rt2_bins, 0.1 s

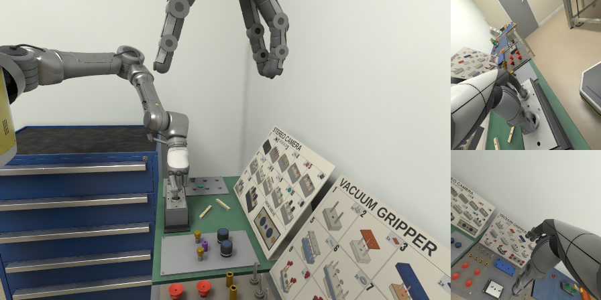R 569 -336 498, 0 0 -100, 100 0 0, 104, tips 9 -10 133, 25 112 135, 7 113 135, -11 113 131. L 525 159 74, 2 -2 -100, -6 100 -2, 21, tips 15 -25 123, 19 -76 124, 7 -49 68, -11 -47 60. Base. Camera 516 -672 509, 19 93 -32, 98 -19 4

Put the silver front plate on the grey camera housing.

0 128 128 128 128 128 128 0 128 128 128 128 128 128 128 128 128 128 128 128 128 128 128 128 128 128 196 128 129 128 128 127 128 128 128 128 128 128 128 128 128 128
